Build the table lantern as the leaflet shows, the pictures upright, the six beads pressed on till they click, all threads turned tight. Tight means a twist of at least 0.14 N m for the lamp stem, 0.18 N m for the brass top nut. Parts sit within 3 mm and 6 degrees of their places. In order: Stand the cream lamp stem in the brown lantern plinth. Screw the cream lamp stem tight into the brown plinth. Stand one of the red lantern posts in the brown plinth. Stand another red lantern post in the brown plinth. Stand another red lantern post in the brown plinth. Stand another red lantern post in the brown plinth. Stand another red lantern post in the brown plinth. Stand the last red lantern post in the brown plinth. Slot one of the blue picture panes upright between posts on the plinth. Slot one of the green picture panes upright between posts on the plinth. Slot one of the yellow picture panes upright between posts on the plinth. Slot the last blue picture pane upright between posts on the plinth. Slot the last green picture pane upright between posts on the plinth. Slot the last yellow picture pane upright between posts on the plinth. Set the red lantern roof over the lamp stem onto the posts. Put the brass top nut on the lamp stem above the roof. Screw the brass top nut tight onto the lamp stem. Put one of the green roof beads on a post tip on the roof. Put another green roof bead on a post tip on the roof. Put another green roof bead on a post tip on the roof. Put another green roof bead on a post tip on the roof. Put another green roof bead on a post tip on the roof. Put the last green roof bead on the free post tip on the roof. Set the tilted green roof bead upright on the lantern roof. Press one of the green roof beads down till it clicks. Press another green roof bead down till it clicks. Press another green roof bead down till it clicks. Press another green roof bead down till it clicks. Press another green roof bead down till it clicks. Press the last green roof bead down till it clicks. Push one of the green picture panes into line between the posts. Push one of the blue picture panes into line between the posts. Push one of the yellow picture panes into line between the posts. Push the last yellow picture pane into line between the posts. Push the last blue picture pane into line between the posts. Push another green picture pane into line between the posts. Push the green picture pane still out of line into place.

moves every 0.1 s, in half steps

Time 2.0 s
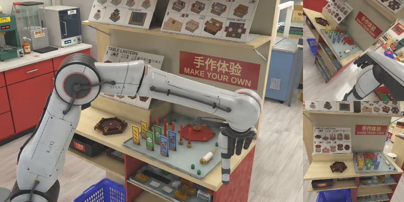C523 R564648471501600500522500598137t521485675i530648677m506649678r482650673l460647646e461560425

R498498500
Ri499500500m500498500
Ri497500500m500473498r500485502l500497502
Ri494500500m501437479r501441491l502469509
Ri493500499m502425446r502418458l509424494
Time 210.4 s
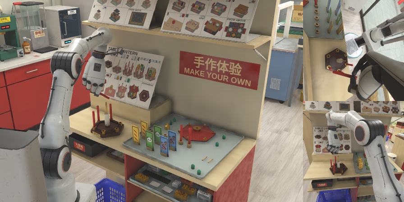C523 R429654643471586543499545411000t524552655i526578657m510564589r486561579l469559572e422588544

R527498487493526525500
R529500487495526526500
R531500487495528526500
R530498489495526526500
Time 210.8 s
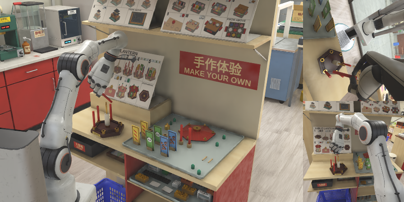C523 R435654641465581546472538412000t524552655i526578657m510564589r486561579l469559572e428590544

R532500490495526528500
R532504492497526528500
R534506492499524528500
R536508493499524528500
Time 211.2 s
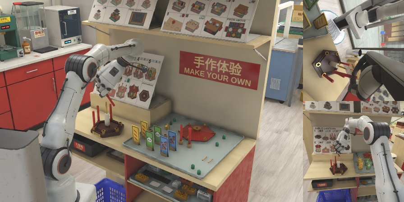C523 R442655640457574551449527418000t524552655i526578657m510564589r486561579l469559572e435591543

R536512494499524528500
R535516496499522528500
R537516497498522530500
R539516497500522531500
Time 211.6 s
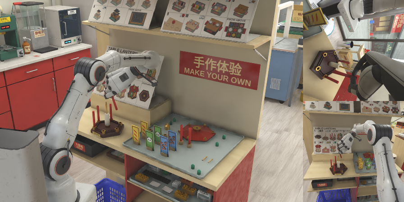C523 R449658640451565558431512429000t524552655i526578657m510564589r486561579l469559572e444595543

R539518499503522529500
R539518499503522529500
R535520500503518527500
R527538499502514521500
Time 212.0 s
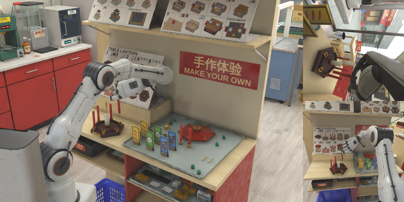C523 R457662641447553566420496440000t524552655i526578657m510564589r486561579l469559572e452599543

R516552499502508513500
R506550499501504504500
R500540498
R499522496
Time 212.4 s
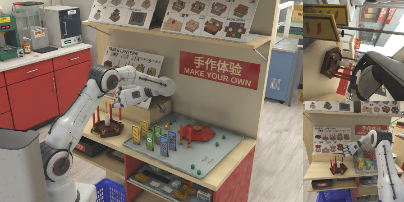C523 R459673641447551568419493442000t524552655i526578657m510564589r486561579l469559572e455603545

R498506498t502508496i501493496
R498500498
R498500498500500500500t502505498i501496498
hold
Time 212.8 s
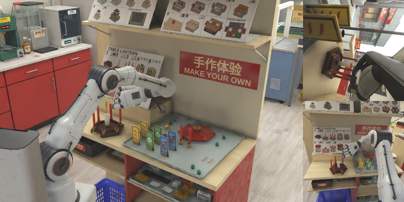C523 R459673641447551568419493442000t525552655i526578657m510564589r486561579l469559572e456603545

Rm500499501
Rr500500501l500500501
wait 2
R496498499
hold
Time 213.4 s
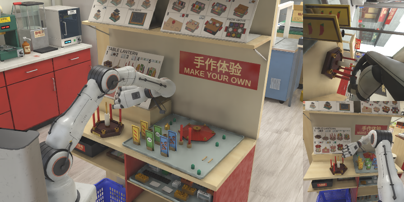C523 R459673641447551568419493442000t525552655i526578657m510563590r486561580l468559573e456603545

hold
hold
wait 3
R498500498502500498500
R496502497504500499500
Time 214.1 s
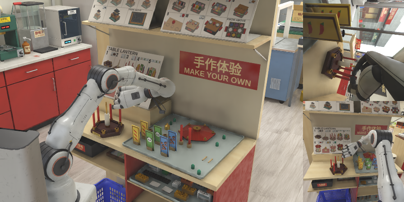C523 R458673641447550569419494442000t525552655i526578657m510563590r486561580l468559573e455603545

R496502497506500499500
R498502500507500497500
R498502500
R496502497504500499500
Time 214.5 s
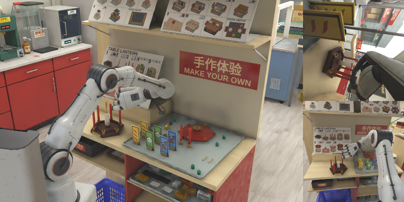C523 R458674641448548570419497442000t525552655i526578657m510563590r486561580l468559573e455602545

R496502497504500499500
R496502497504500499500
hold
hold
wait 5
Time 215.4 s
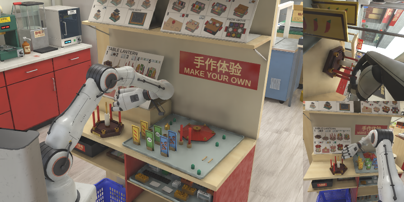C523 R458675641448547572419499442000t525552655i526578657m510563590r486561580l468559573e455601544

R500502500
R500504500
R500506500
R498506500
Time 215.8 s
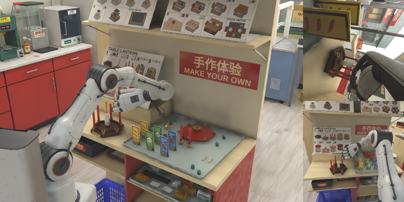C523 R458676642448547571419499442000t525552655i526578657m510563590r486561580l468559573e455602545

R498506498
R498506498
R500506498
R498506498
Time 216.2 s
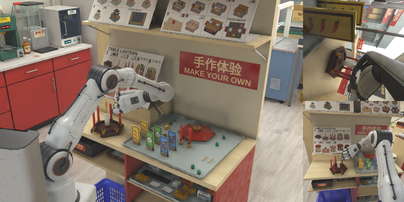C523 R458678642448547572419499442000t525552655i526578657m510563590r486561580l468559573e455603545

R498504498
R498506498
R500506498
R498504498
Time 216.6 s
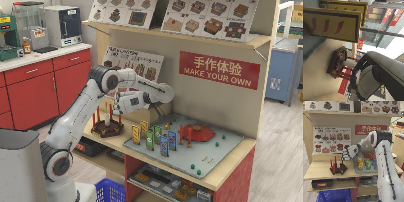C523 R458679642448547572419499442000t525552655i526578657m510563590r486561580l468559573e456603545

R498502498
R498498498l501500500
Rt501506497i501495497r499500499
Rl501500499
Rm500501499
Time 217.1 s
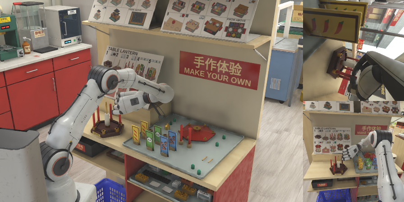C523 R458679642448547572419499442000t525552655i526578657m510563590r485561580l469559573e455603545

hold
hold
Rt500504498i500496498
Rt500501499i500499499
Rt500499500i500501500l500500501
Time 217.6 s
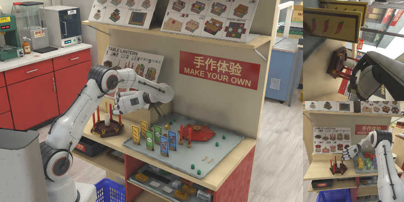C523 R458679642448547572419499442000t525552655i526578657m510564589r485561580l469559572e455603545

Rt500499500i500502500l500500501
Rt500498500i500502500l501500500
Rt500495500i499507500m500498505r500498503l501498503
Rt500493500i499509500m499499508r501497505
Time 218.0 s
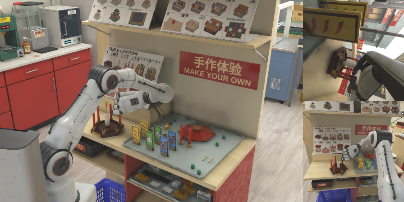C523 R458679642448547572419499442003t525549655i526581657m510564590r485560581l469559573e455603545

Rt499496500m499499508r501496506l501498508
Rm500500509r500499508
Rm500499507r500500506
Rm500499505r500501505l500500502
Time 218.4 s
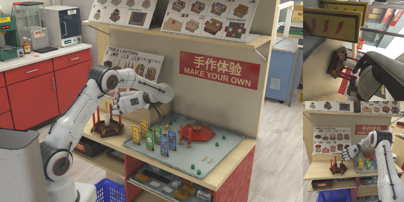C523 R458679642448547572419499442010t524545655i525589657m509562602r486557590l469557581e455603545

Rm500500503r500500503l500500502
Rr500500502
Rl501499502
Rr500500501
R501498496
R509490485
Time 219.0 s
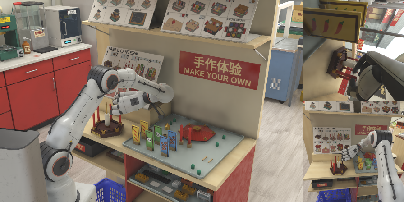C523 R458679641448547572419499442010t524545655i525589657m509562605r486557594l470555584e456603545

R517480473
R520456469
R517436473502500498500
R519428475507496493500
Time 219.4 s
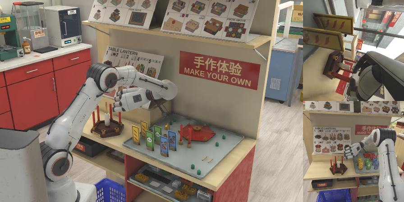C523 R462671636449547572418500442010t524545655i525589657m509562605r486557594l470555584e455599540

R521436477514492488500
R521458484521490486500
R521480486526490480500
R521494488526488479500
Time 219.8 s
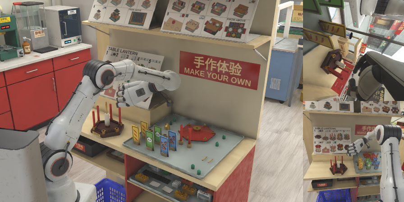C523 R467661632449541576423519438010t524545655i525589657m509562605r486557594l470555584e453594535

R521492488526486479500
R521494488526486479500
R521496488527488477500
R521496488527488477500
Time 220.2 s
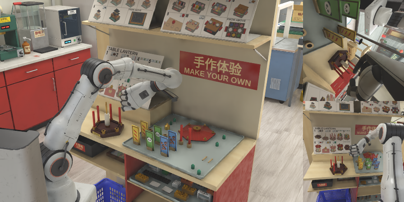C523 R472660630447534578435544438010t524545655i525589657m509562605r486557594l470555584e452592532

R523494488525486476500
R523494488524484478500
R523494488524484478500
R523496488523484476500
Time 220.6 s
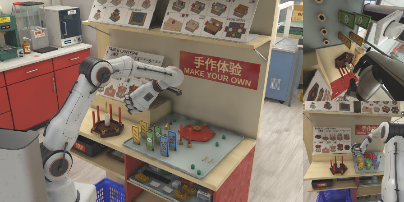C523 R477659627443527578452566442010t524545655i525589657m509562605r486557594l470555584e451590529

R520496490523484476500
R522496490523484476500
R522496490523484476500
R523496488521482475500
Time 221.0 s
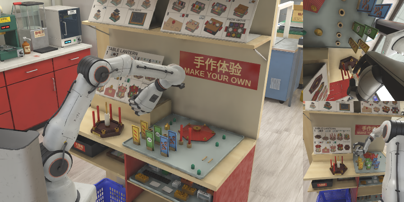C523 R482658625438524574473583450010t524545655i525589657m509562605r486557594l470555584e451589527

R523496488521482475500
R522496490521482475500
R522496490519482475500
R522496490519482475500
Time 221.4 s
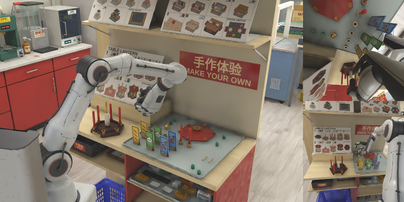C523 R487658623431525568496592462010t524545655i525589657m509562605r486557594l470555584e450588525

R522496490519480475500
R522498490517480475500
R522498492517480475500
R520498492517480475500
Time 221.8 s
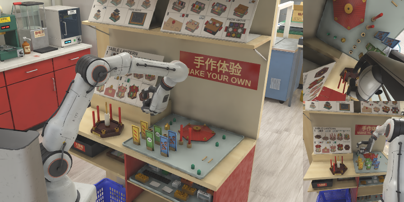C523 R492658621426530560519595477010t524545655i525589657m509562605r486557594l470555584e450587524

R520498490517480475500
R520496490515480474500
R522496492515480472500
R522498492513478472500
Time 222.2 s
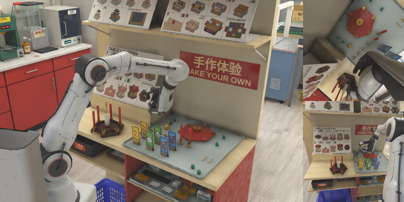C523 R497658619423538552541591493010t524545655i525589657m509562605r486557594l470555584e449586522

R520500490513478474500
R520500490513478474500
R520500490511478474500
R520500492509478471500
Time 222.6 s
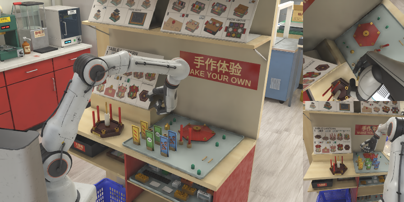C523 R502659616423549541558581511010t524545655i525589657m509562605r486557594l470555584e449585521

R520500492509478471500
R518500491509478473500
R518500491509478471500
R518500491509478471500
